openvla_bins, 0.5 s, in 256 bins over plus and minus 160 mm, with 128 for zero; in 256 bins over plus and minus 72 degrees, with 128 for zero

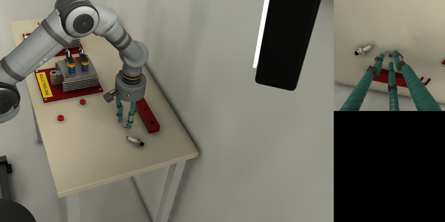R -144 33 1258, -15 70 70, -98 -17 -4, 33. Base. Camera 1808, 15 -70 -70

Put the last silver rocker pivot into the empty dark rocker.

126 137 137 128 128 128 66 128 128 128
